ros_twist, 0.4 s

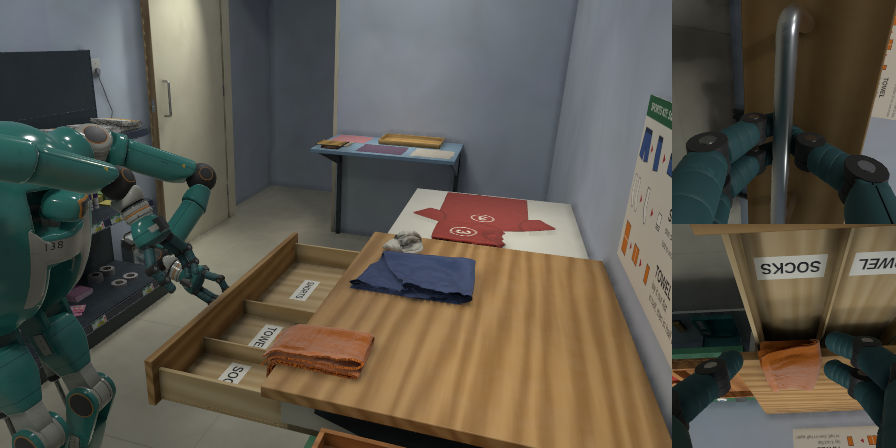R 540 -111 984, 56 0 -83, 0 100 0, 61, tips 0 -40 146, 12 38 147, -12 38 146. L 475 212 776, 94 1 -34, 34 -1 94, 0, tips 0 5 144, 12 -2 145, -12 -2 145. Base. Camera 1145 -1020 1476, -27 91 -33, 96 29 3

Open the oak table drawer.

right_twist: {linear: {x: 0.000, y: 0.000, z: 0.000}, angular: {x: 0.00, y: 0.00, z: 0.00}}
right_gripper: {position: 0.061}
right_thumb: {thumb_x: 0.000, thumb_y: 0.000, thumb_z: 0.000}
right_index: {index_x: 0.000, index_y: 0.000, index_z: 0.000}
right_middle: {middle_x: 0.000, middle_y: 0.000, middle_z: 0.000}
left_twist: {linear: {x: -0.037, y: -0.001, z: 0.000}, angular: {x: 0.00, y: 0.00, z: 0.00}}
left_gripper: {position: 0.000}
left_thumb: {thumb_x: 0.000, thumb_y: 0.000, thumb_z: 0.000}
left_index: {index_x: 0.000, index_y: 0.000, index_z: 0.000}
left_middle: {middle_x: 0.000, middle_y: 0.000, middle_z: 0.000}
cmd_vel: {linear: {x: 0.000, y: 0.000}, angular: {z: 0.000}}
